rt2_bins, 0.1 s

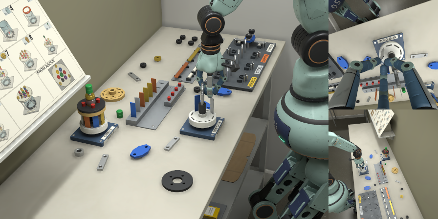R 306 -16 131, -1 -2 -100, 97 24 -1, 9, tips 0 -14 146, 9 6 146, -9 7 147. Base. Camera 636 1422 977, -10 -84 -52, -99 14 -4

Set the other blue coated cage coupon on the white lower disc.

0 128 128 146 128 128 126 233 128 128 128 128 128 128 128 128 128 128 128 128
